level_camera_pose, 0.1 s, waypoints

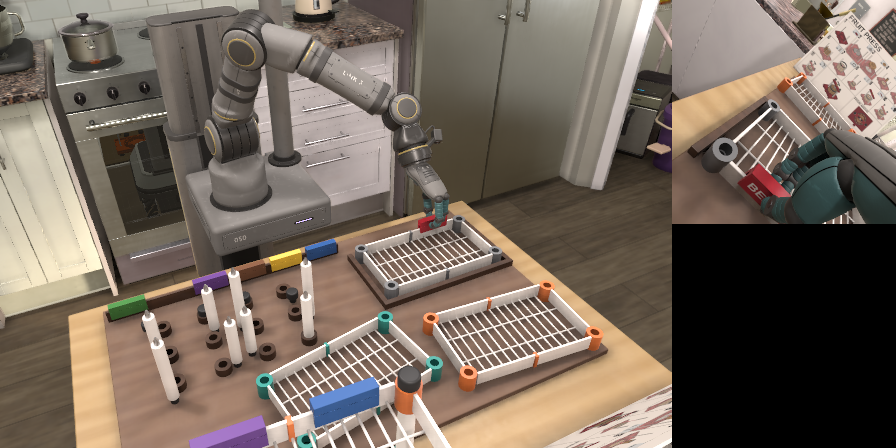R 172 610 878, 3 100 0, 40 -1 -91, 7, tips 13 28 104, 20 47 106, 5 48 105. Base. Camera 663, -2 57 82, 100 3 0
R543653469503600500540499409007t500500500i500500500m500500500 B500500500

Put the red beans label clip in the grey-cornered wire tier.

R543655469503600500540499409000t501513496i498492497m500494497 B500500501
